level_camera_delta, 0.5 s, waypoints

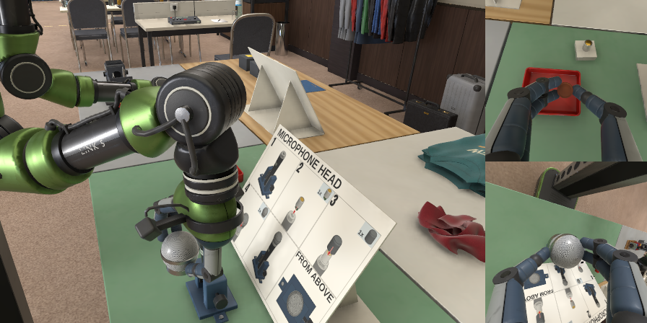R -81 363 433, -36 84 40, -55 -54 64, 43, tips 0 -32 144, 12 28 146, -12 29 146. L -66 527 1074, 61 75 24, 36 0 -93, 15, tips 0 17 145, 12 -15 146, -12 -17 146. Base. Camera 632, 0 46 89, 100 -1 0

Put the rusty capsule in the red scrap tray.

R500500500500500500485t500528491i500480494m500479494 L501508528500492500485t500492497i500505498m500508497 B500500500
